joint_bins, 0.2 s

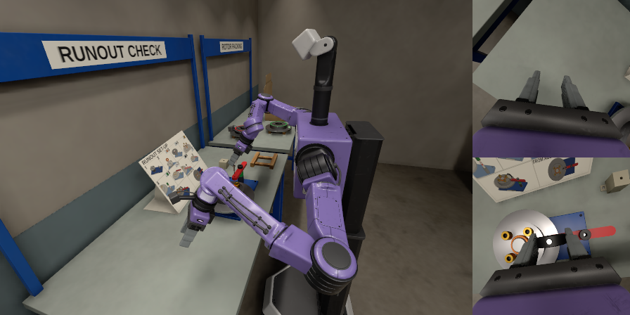R joints 106 39 83 134 37 109 66, 418 -82 1047, 49 -6 -87, -11 -99 1, 53. L joints 153 106 38 131 28 106 17, 449 425 1036, 46 18 -87, 37 -93 1, 44. Torso joints 778. Base. Camera 160 901 1551, 22 -87 -43, -97 -22 -4

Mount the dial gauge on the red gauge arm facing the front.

128 126 128 127 129 129 129 117 128 128 128 128 128 128 128 119 128 128 128 128
